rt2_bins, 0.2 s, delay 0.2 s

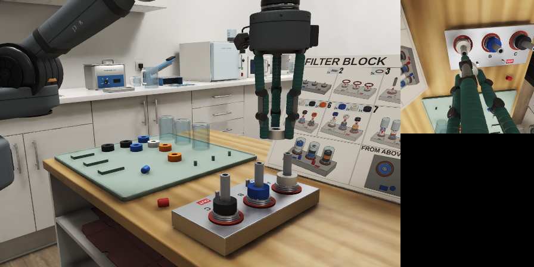R 529 -332 138, 0 0 -100, -77 -64 0, 33. Base. Camera 40 -687 267, 64 74 -22, 75 -66 -2

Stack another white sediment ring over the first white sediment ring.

0 128 126 124 128 128 128 196 128 128 128
